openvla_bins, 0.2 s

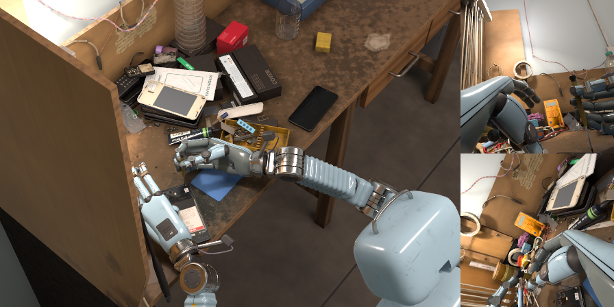R -108 19 1614, -80 38 -47, -59 -39 71, 4, tips 17 76 127, 24 94 124, 7 100 128, -11 108 123, -28 111 106. L -165 84 1608, -11 -27 96, 60 75 27, 108, tips 15 -30 126, 25 -155 128, 6 -155 127, -9 -63 72, -21 -61 62. Camera 2145, 0 -61 -79

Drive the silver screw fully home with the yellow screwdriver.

128 127 128 128 102 95 0 128 128 128 128 128 128 128 128 128 128 128 128 128 128 128 128 128 128 128 128 128 255 128 128 128 128 128 128 128 128 128 128 128 128 128 128 128
